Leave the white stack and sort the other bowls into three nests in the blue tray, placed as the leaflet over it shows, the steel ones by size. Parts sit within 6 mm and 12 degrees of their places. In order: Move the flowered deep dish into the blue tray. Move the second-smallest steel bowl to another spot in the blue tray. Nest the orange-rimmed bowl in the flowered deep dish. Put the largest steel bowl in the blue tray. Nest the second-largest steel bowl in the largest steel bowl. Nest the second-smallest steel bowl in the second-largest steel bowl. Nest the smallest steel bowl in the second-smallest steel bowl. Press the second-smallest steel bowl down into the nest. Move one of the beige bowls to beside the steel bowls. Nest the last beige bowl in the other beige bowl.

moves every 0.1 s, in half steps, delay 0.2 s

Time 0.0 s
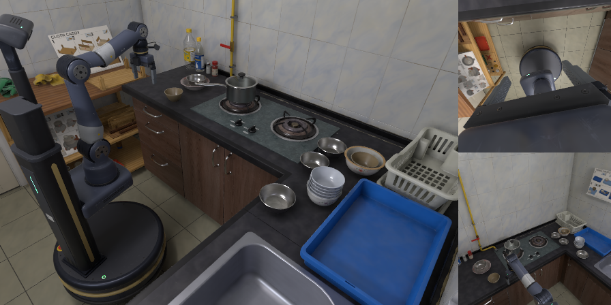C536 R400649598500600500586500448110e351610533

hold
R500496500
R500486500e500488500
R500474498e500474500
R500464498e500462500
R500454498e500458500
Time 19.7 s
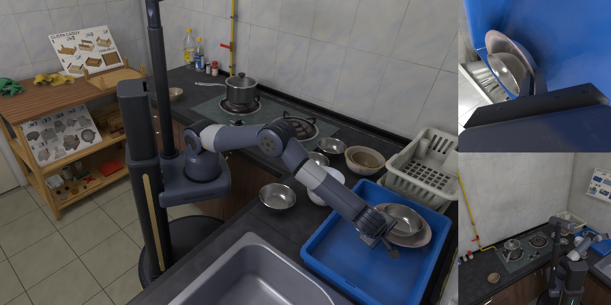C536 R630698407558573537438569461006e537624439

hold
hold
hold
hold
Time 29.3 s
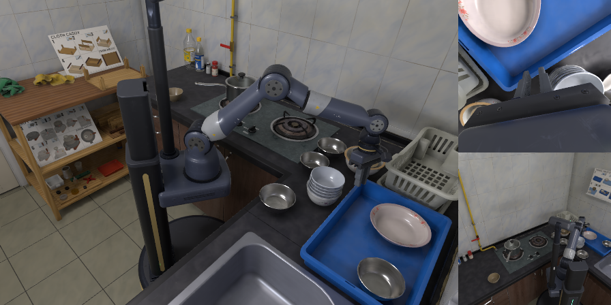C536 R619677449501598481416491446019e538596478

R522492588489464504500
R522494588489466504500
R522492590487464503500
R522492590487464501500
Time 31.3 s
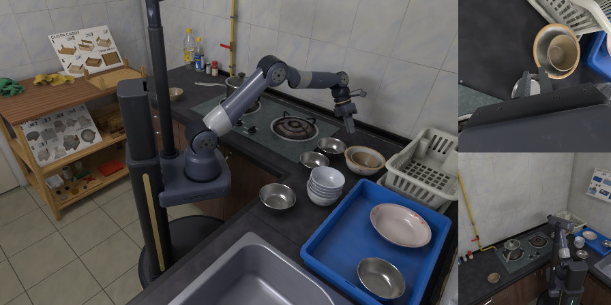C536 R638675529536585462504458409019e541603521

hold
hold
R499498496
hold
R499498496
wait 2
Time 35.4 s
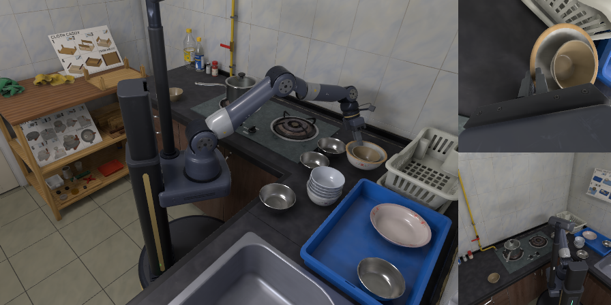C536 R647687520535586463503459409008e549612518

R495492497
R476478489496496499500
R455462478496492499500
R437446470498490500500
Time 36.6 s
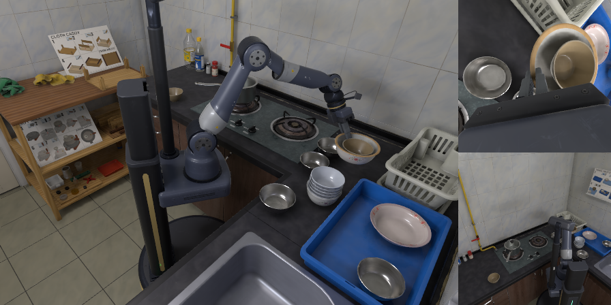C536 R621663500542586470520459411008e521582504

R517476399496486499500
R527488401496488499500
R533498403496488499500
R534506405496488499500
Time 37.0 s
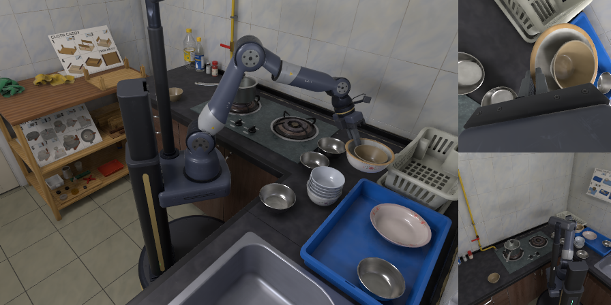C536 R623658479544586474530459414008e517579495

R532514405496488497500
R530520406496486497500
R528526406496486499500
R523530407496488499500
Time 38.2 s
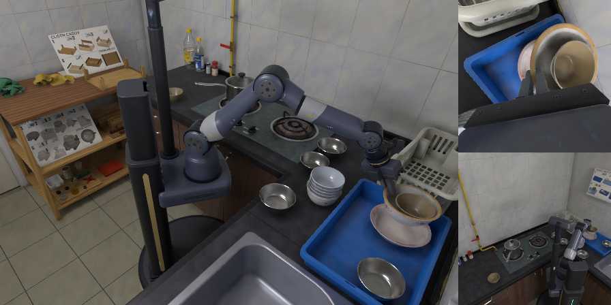C536 R637672432549585484548458423008e534594471

hold
hold
R498522502
R498552502
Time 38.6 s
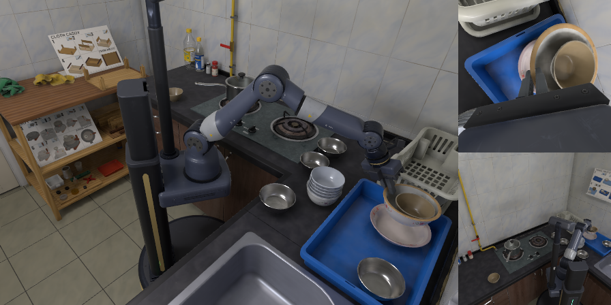C536 R637672432549586485549458423008e534594471

R498568502
R498562500
R496548499
R496532499
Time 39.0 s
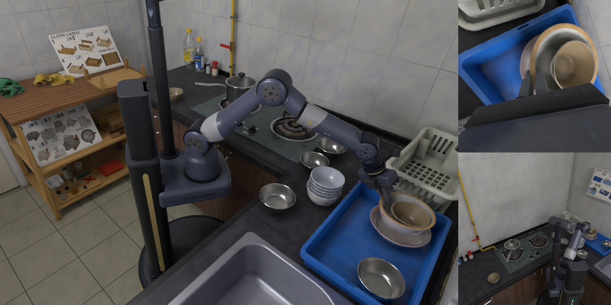C536 R637686432550586485549458423008e537598470

R498512500
R498502500
hold
R496496499498500498500
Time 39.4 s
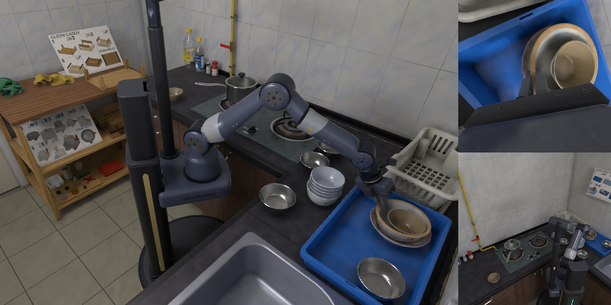C536 R637691432549586485548458423008e539600469

hold
hold
R498498502500500500510
R498498502500500500507
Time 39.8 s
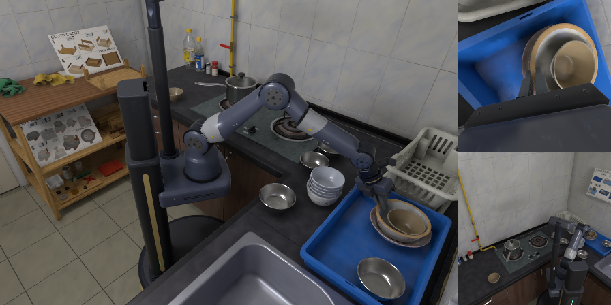C536 R637691432550585485548458423008e539600469

hold
hold
hold
hold
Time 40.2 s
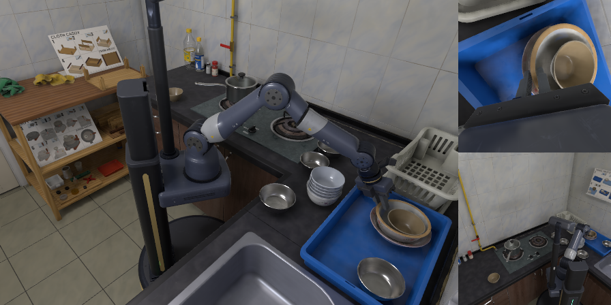C536 R637690432550585485548458423015e539600469

R492472511
R484446519500502500507
R467428522499512504500
R453428521500524508500
R438428524502532511500
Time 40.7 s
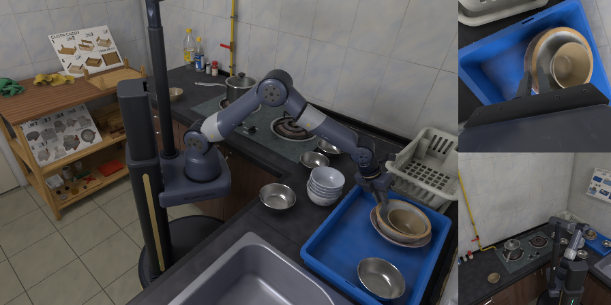C536 R636685434550585485548458423019e536596471

R427438526501536513500
R419450526503536513500
R414460529503536513500
R408472530503538513500
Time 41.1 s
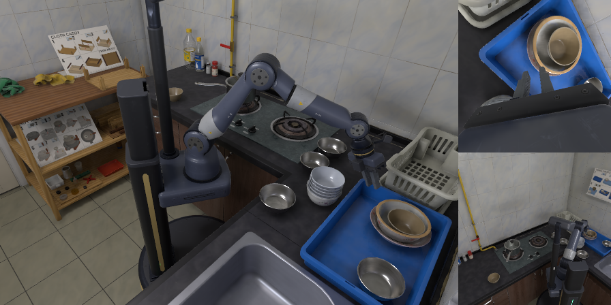C536 R621669440538589475531462413022e523584480

R405484533505538513500
R405494533505536513500
R405502535506536511500
R403510535508538512500
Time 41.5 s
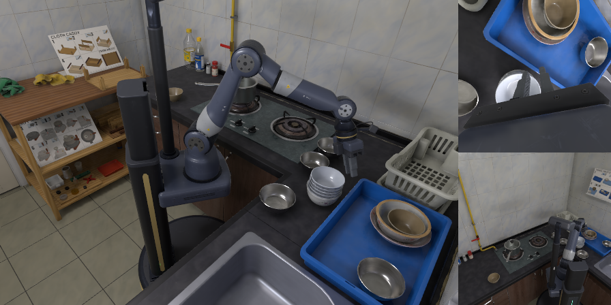C536 R604664445524592470511466407022e514578484

R405514535508538512500
R407520536508536512500
R407524536510536510500
R407526536511538508500
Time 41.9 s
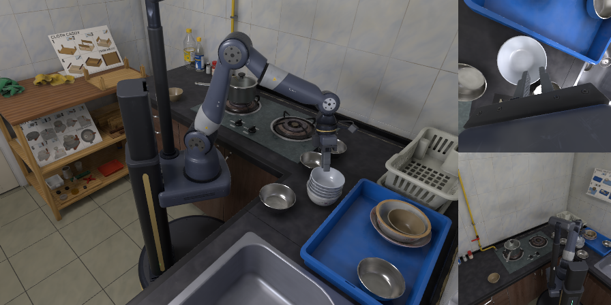C536 R582666454506595470485471406022e502573489

R411524537511536508500
R424522533509530508500
R437518526507524506500
R465510513505514505500
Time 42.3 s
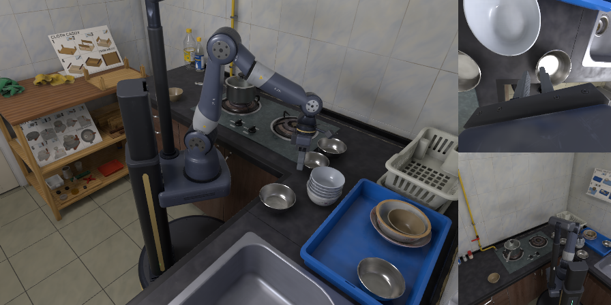C536 R564671461495597476464475410022e495571490

R487502503504506503500
hold
R500500500
hold
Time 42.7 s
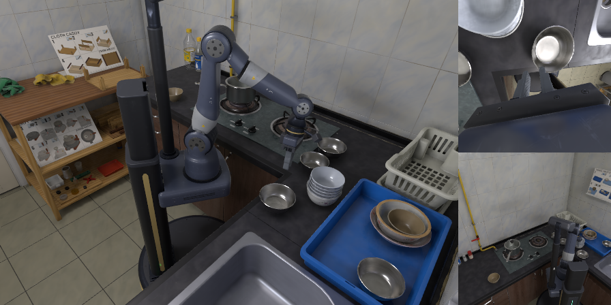C536 R556673464489597480454477414022e492571491

hold
R502500500
hold
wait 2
R497532493
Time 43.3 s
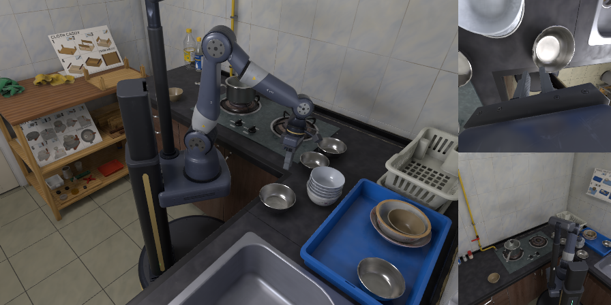C536 R556673465489597480454477414022e492571491

R497564487
R495580483498500500500
R493578484
R492564488
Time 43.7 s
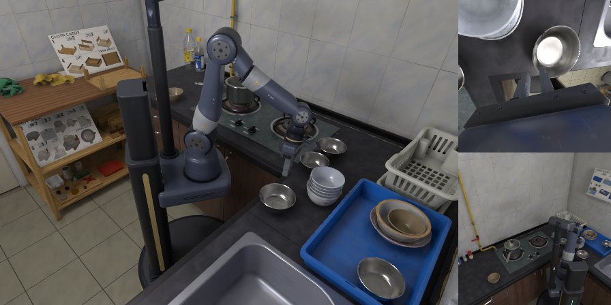C536 R556682463489597480455477414022e497572490

R494546491500500498500
R497524495
hold
hold
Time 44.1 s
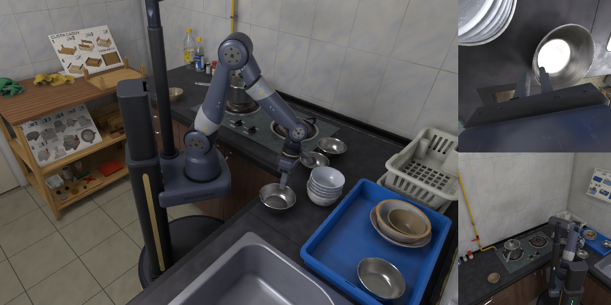C536 R554695460489597480454477414022e505575487

R498498500500500500478
hold
hold
hold
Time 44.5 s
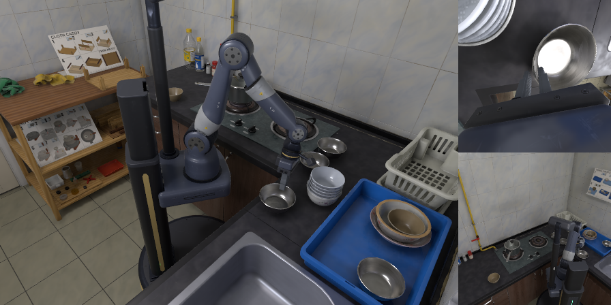C536 R554695460490597480454477414012e506575487

hold
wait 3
R500468498
R503434496
R511412486500496500500
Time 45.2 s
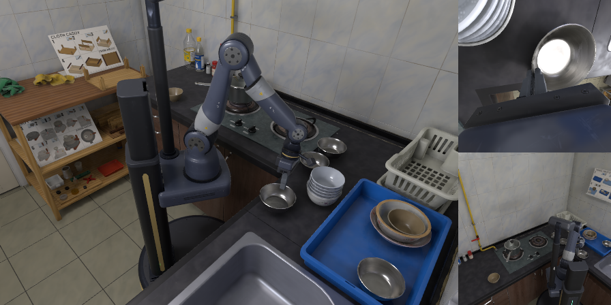C536 R554695460490597480454477414005e506575487

R524408472500492500500
R543414458500490500500
R558426449500490502500
R572444439500490502500
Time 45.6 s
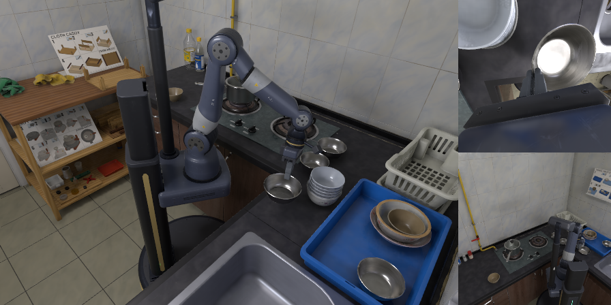C536 R557678457491597480457478413004e496572488

R579460435498490500500
R583476434498490500500
R586486432498490500500
R586500432500488500500
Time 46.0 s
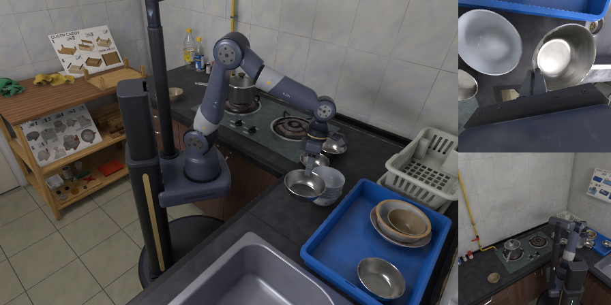C536 R572666445491597479464478410004e504574484

R586512432500488498500
R583528434498490498500
R578536439498490500500
R568538449498492500500
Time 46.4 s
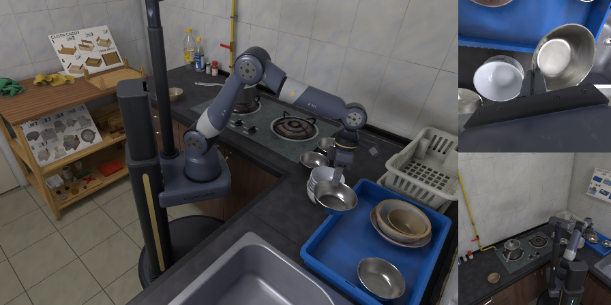C536 R591665430493598479471478407005e520584475

R553536460498494498500
R527522477498496498500
R508506493
hold
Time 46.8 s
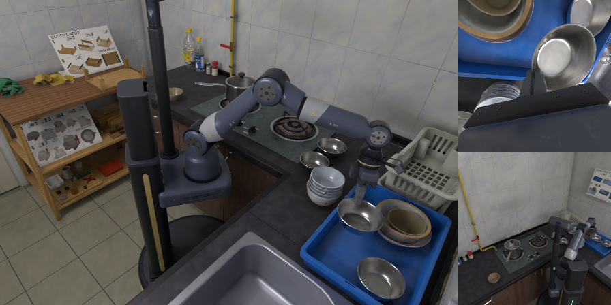C536 R606673418494597478477478405005e534597467

hold
hold
hold
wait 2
R496496501
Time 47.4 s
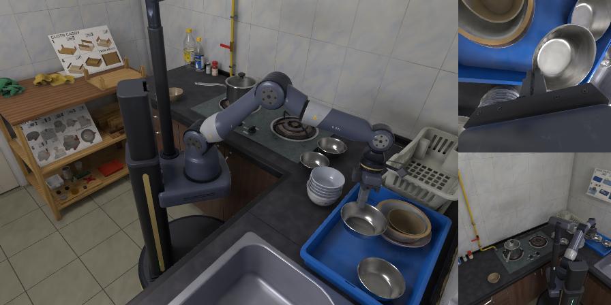C536 R607674417495597478477477405005e535598466

hold
R498498500
hold
R500516500
R500544500
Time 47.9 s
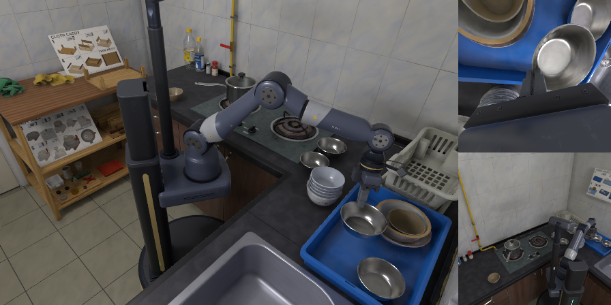C536 R607674417495597478477477405005e535597466

R500568500
R498576500
R498568500
R498552500
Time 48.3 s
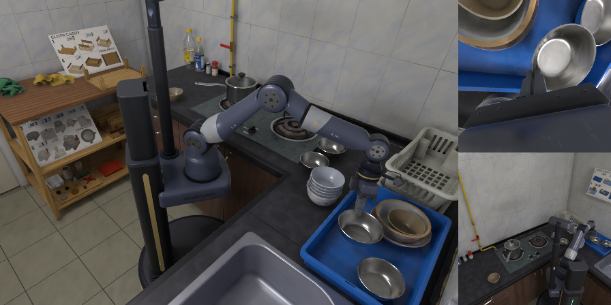C536 R607685417495597478477477405004e537600465

R498530500
hold
hold
R498500502500500500511
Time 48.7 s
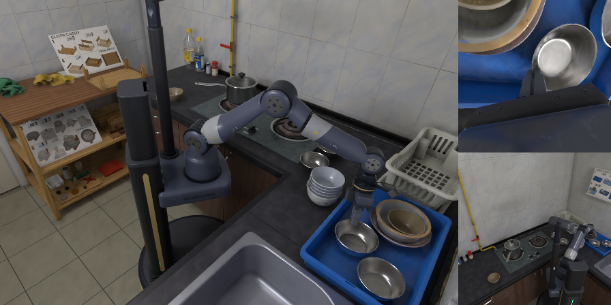C536 R607695417495597478477477405005e540603464

hold
hold
hold
hold
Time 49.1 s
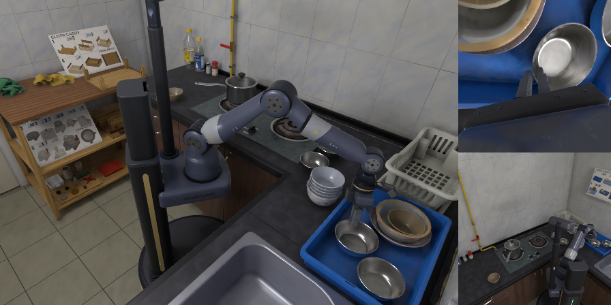C536 R607695417495597478477477405016e540603464

hold
R502472509502500500506
R505446524502500498500
R516440552507500497500
R524450583513500497500
R531460598515500497500
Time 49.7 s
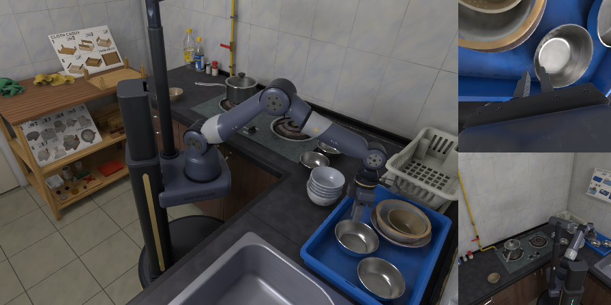C536 R608689419495598479477478405022e539601466

R527466604515500497500
R525470607517500497500
R520472608517500497500
R516474610517500495500
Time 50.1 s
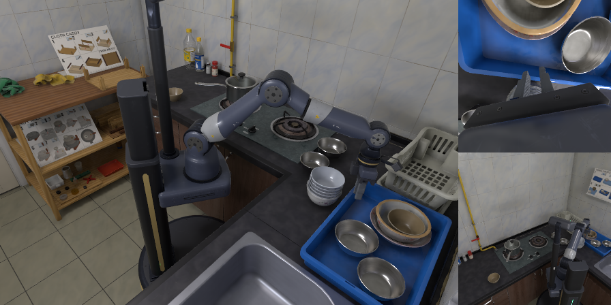C536 R614680439497599488477488403022e538598473

R512476611515500495500
R507478612515500497500
R503480611517498497500
R498482610517498495500
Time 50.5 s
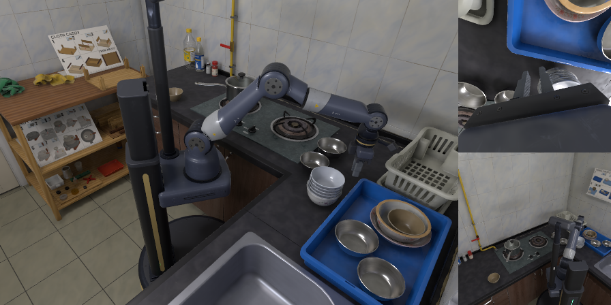C536 R618675463500600500477500403022e537595481

R495484611515500495500
R491486613515500497500
R487490610517500497500
R485500593515500497500
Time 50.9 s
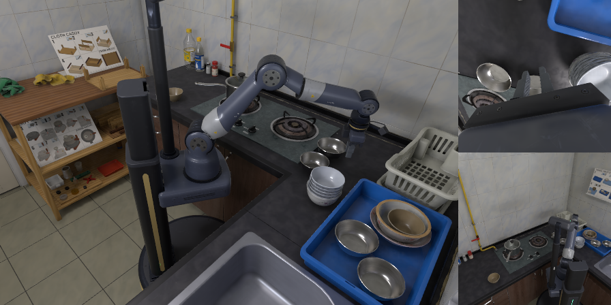C536 R618671487503599511478512403022e535591489

R485508570511500496500
R489506541
R495500513
R498498500502500500500
